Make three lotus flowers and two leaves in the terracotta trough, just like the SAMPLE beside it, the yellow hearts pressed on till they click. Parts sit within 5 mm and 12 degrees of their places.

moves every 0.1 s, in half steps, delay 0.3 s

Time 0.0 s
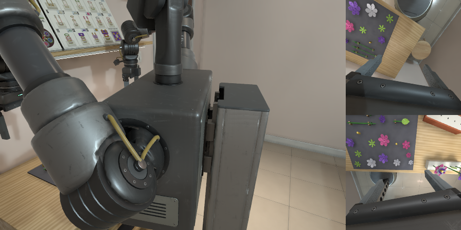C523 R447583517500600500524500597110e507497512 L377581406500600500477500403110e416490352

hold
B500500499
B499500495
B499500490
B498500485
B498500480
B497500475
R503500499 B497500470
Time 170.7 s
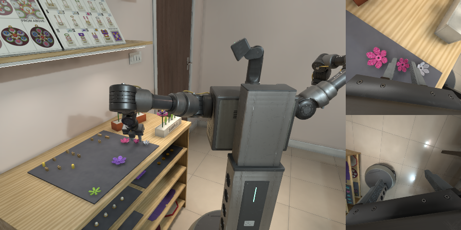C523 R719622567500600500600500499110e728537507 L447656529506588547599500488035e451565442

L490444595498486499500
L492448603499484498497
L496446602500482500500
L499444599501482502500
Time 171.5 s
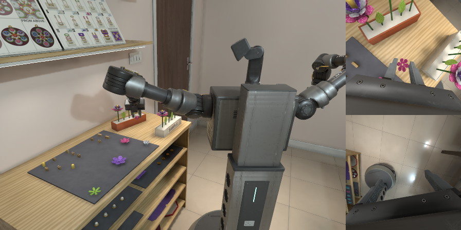C523 R719622567500600500600500499110e728537507 L445633561499589545600498506031e441556467

L499440599503484503500
L500440594502484501497
L502448587502486501500
L500470569502490501500
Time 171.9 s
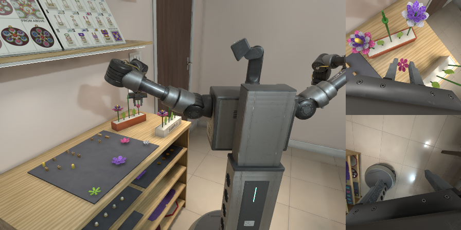C523 R719622567500600500600500499110e728537507 L444621581492589545598500519029e438552487

L498488549
L495500525
L496500507502500499497
L498500501502500499496
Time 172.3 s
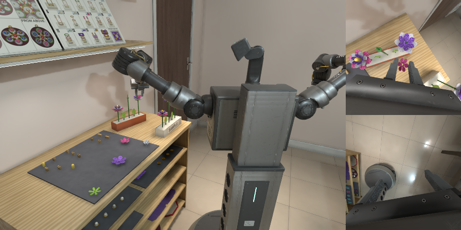C523 R719623567500600500600500499110e728537507 L445613597487589544596500528027e443543505

L502498499500500500508
L502500499
L500500500500500500508
hold
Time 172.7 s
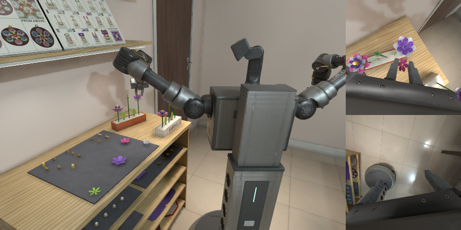C523 R719622567500600500600500499110e728537507 L444613599487588545596500528025e444542507

hold
hold
hold
L493500519
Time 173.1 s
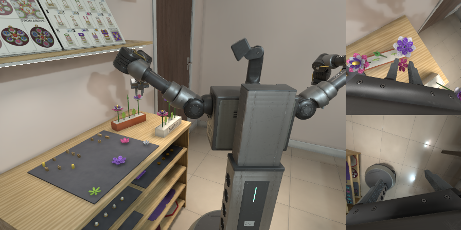C523 R719622567500600500600500499110e728537507 L444613599487588545596500528025e444542507

L486500538
L481502554
L482504556
L485504546
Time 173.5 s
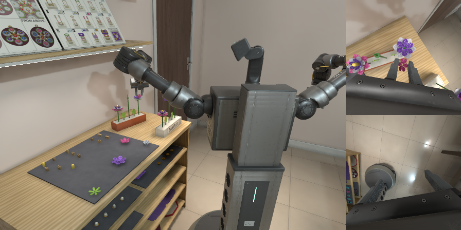C523 R719622567500600500600500499110e728537507 L443613602487588545596500528025e444542508

L489504531
L494504514
L497506505
L499508502
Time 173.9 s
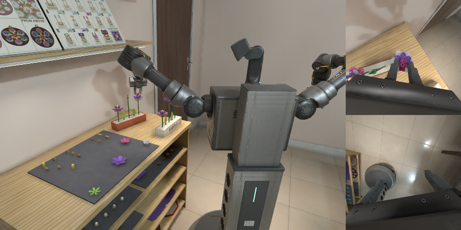C523 R719622567500600500600500499110e728537507 L440614612487589545596500528025e447541518

L500508500
hold
hold
L500500500
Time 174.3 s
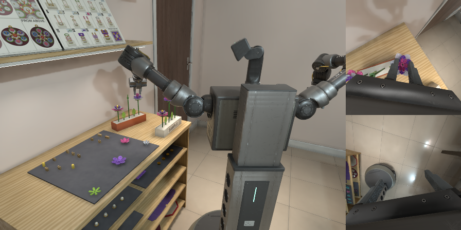C523 R719622567500600500600500499110e728537507 L439615613487588545596500528025e447541520

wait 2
L500504500
L499506498500500500520
L499506498
L500502500
hold
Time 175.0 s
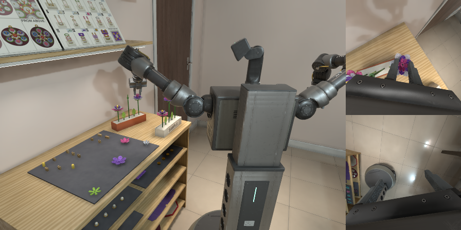C523 R719622567500600500600500499110e728537507 L439615613487588545596500528025e447542520

hold
hold
L501498498
L505488482
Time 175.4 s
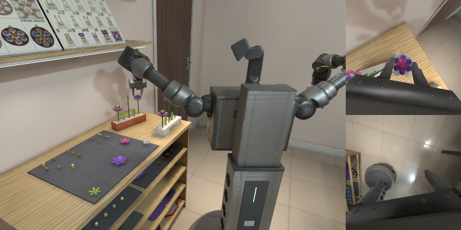C523 R719622567500600500600500499110e728537507 L439616613487588545596500528045e447542520

L509480460
L509484428500496500500
L504498403498492499497
L491516390498490499500
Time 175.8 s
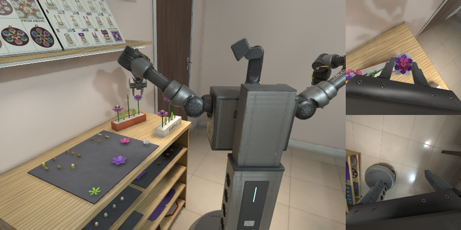C523 R719622567500600500600500499110e728537507 L440616612487588545596500528045e447542519

L480528389497488497500
L468536390497488497500e476542403
L461536393498488499497
L453534393498488499500
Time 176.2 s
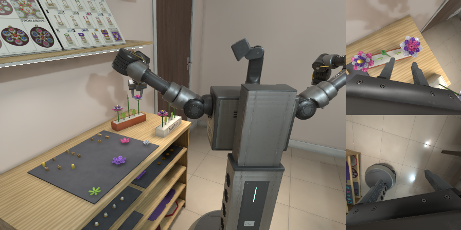C523 R719622567500600500600500499110e728537507 L440614594486588544595499532043e442545503

L449532396496488499500
L445532397496488499500
L444530398498488499497
L444530400498488499496
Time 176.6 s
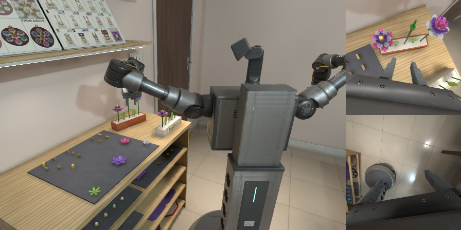C523 R719622567500600500600500499110e728537507 L432621573483589543592498540039e438553483

L444530398498488501497
L444530398498490501500
L444528398498490501500
L444528400498488501500
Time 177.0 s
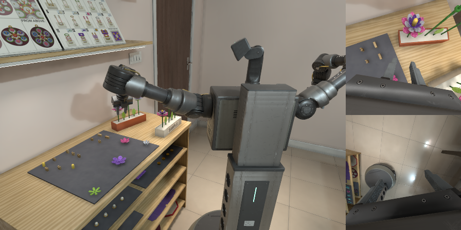C523 R719622567500600500600500499110e728537507 L421628552481590540588498547035e442555464

L442530399498488501497
L442530399500488500500
L444530400500488500500
L444528400498488501500
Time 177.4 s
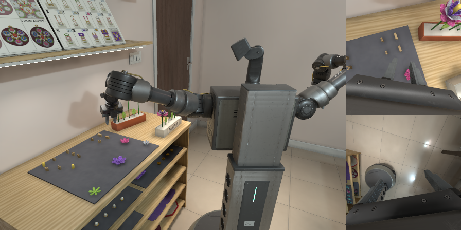C523 R719622567500600500600500499110e728537507 L409634531478590537584498554033e449557450

L444528400498488501500e519522465
L444528400501488502500
L445528397501488502497
L447526397501488502497
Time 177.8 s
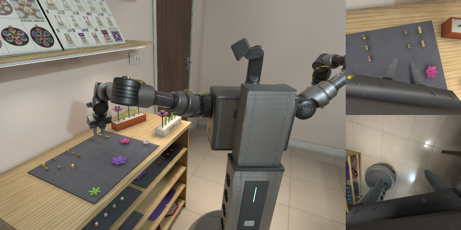C523 R719622567500600500600500499110e728537507 L398640511475590535580498561030e454561441

L450524398501488504500
L454524399502490506500
L459526408502490506500
L472528435
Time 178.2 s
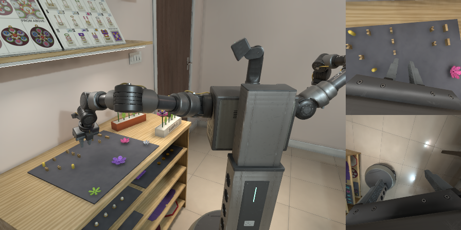C523 R719622567500600500600500499110e728537507 L386646490472590534574498567027e457565435

L485528465501496502500
L495518489
L499508498
L500500500
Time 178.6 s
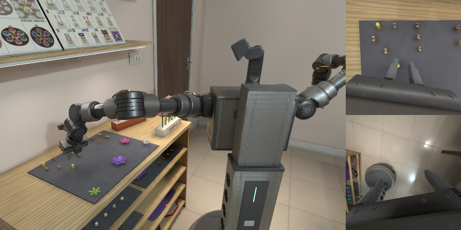C523 R719622567500600500600500499110e728537507 L378651472467589533570500571027e459570431

hold
hold
L500512500
L502524499e500522494
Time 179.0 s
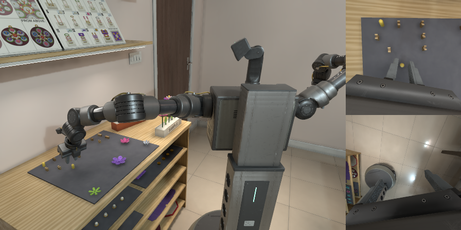C523 R719622567500600500600500499110e728537507 L377654470466588533569500572027e458572431

L502530499
L502526499
L500516500
hold
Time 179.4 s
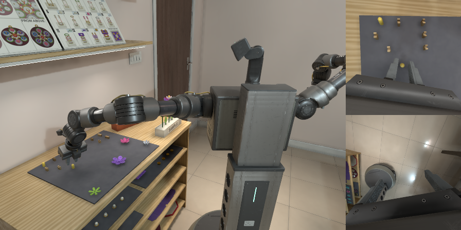C523 R719622567500600500600500499110e728537507 L377657470466588533569500572027e458574430

hold
L500498500498498501473
L500500500
L500500500500500500500
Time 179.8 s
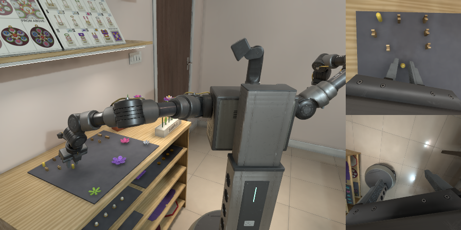C523 R719622567500600500600500499110e728537507 L377660470466588533569500572027e458577430

hold
hold
hold
L500496500
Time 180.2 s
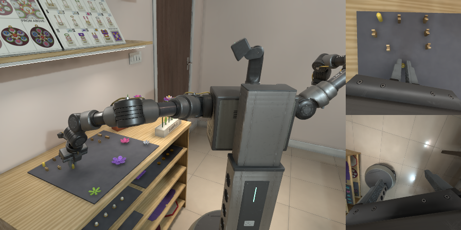C523 R719622567500600500600500499110e728537507 L377659470466588532569500572011e458576430

L500478500
L504456505
L512444532499500498500
L521442563497500497500
L531456589496500495500
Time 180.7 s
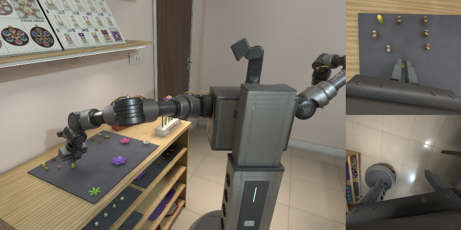C523 R719622567500600500600500499110e728537507 L377657470466588532569500572011e458575430

L538472603496500495500
L546478607e480482529
L549476604499502496500e480486529
L550474602
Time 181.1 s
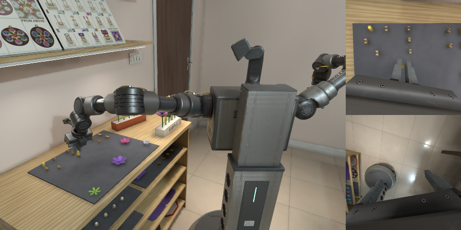C523 R719622567500600500600500499110e728537507 L382647484468590530569500572011e458567433

L553472603499500498500
L556472602
L558472599500500500500
L558470599
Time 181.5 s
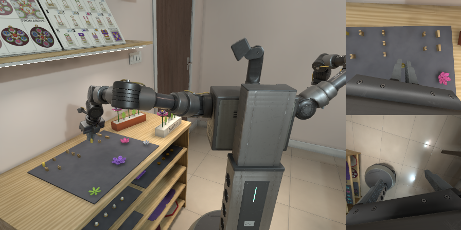C523 R719622567500600500600500499110e728537507 L392642505470591529569500572011e454563439

L557468598
L557468598502500501500
L558468599
L558468599
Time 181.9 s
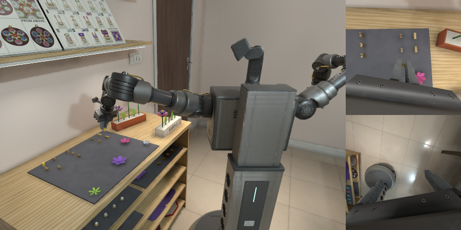C523 R719622567500600500600500499110e728537507 L404635525469591529569500572011e449558449

L557470598501500502500
L557470598
L559468597502502501500
L559466597502500501500e500460596
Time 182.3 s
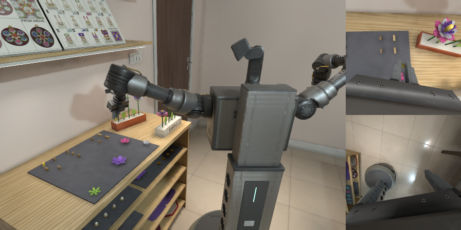C523 R719622567500600500600500499110e728537507 L418628548468590530569500573011e443552468

L559466597502500501500e515446602
L560466599e523444604
L562464598502502501500
L561464596
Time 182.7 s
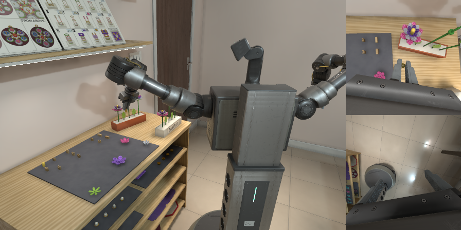C523 R719622567500600500600500499110e728537507 L428622565467589530569501573011e441548483

L561466596e542458596
L557468591e545464591
L551472585502500501500
L531482568
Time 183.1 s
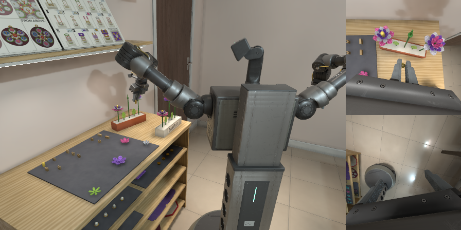C523 R719622567500600500600500499110e728537507 L441616585466589531569501572011e448537505

L510494547
L499500523
hold
hold
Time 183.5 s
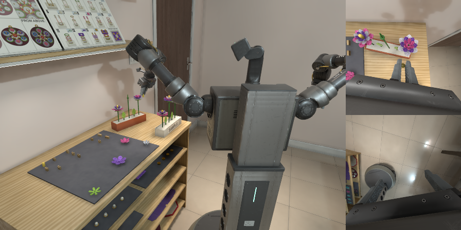C523 R719623567500600500600500499110e728537507 L450611601466588532569501572011e457530522

hold
hold
L483500514
L467502529
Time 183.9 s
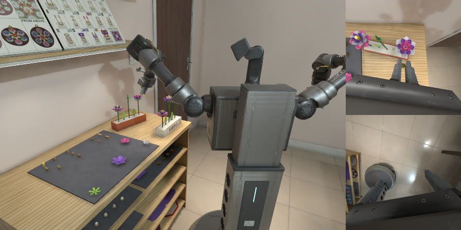C523 R719622567500600500600500499110e728537507 L450611603466588532569500572011e458530524

L456504541
L457506543
L464506534
L475506522
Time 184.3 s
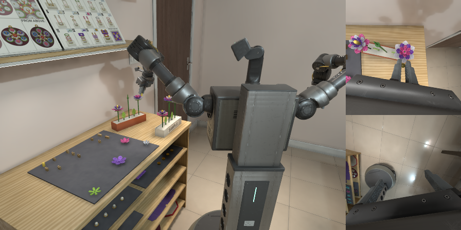C523 R719622567500600500600500498110e728537507 L446611606466588532569500572011e458531526

L486508510
L495510504
L498512501
L500510500
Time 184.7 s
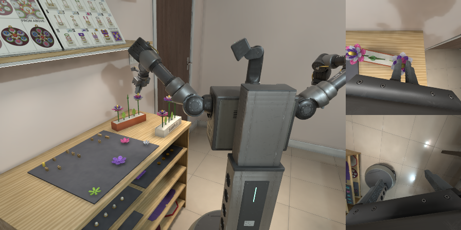C523 R719622567500600500600500499110e728537507 L439613613466588532569500572011e458534531

L500506500
hold
hold
hold
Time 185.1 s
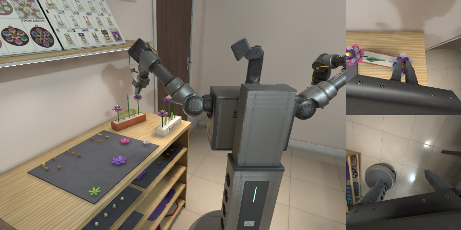C523 R719622567500600500600500499110e728537507 L439615613466588532569500572011e457535532

L501500502
L501502502
L501506502
L501510502
L500510500
L500510500
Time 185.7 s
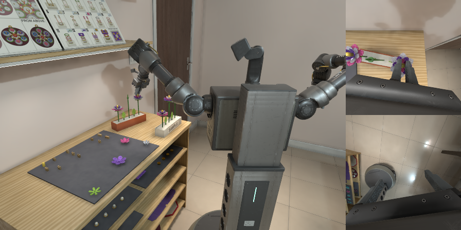C523 R719622567500600500600500499110e728537507 L439615613466588532569500572011e458535532

L498510499
L496514499
L496516499
L496518499
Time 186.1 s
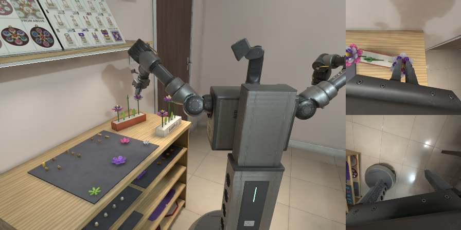C523 R719622567500600500600500499110e728537507 L439616614466588533569500572011e457535533

L494520500
L494522500
hold
hold
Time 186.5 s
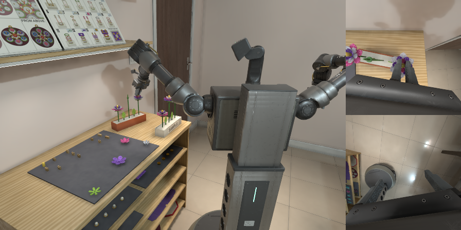C523 R719622567500600500600500499110e728537507 L439617614465588533569500572011e457536533

L496516499
L498508499
L498504501
L500500500
L501500498
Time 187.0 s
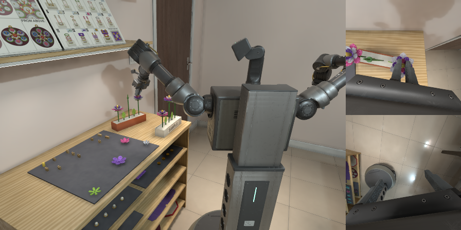C523 R719623567500600500600500499110e728537507 L439617613465588533569500572011e457536533

L501500496500500500510
L499500496500500500505
hold
hold
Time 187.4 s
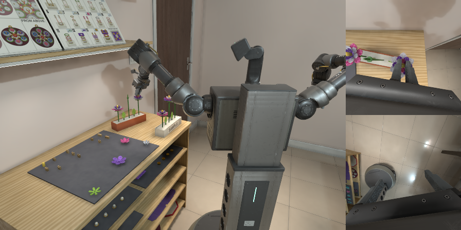C523 R719622567500600500600500499110e728537507 L439617613466588532569500572011e457535533

hold
hold
L501496498
L505480494
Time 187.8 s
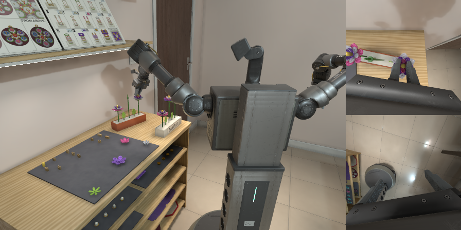C523 R719622567500600500600500499110e728537507 L439617613466588532569500572016e457535532

L507462483499498498500
L503462447497490497500
L493476408494480495505
L484496386493474496500
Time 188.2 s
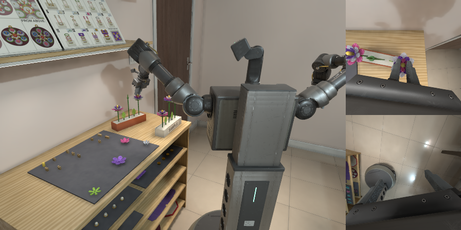C523 R719622567500600500600500499110e728537507 L439614612466588532569500572016e457535531

L478510381490472495509
L472522383488472495500
L469528386488472495503e488500441
L467534385489470497500e491500444
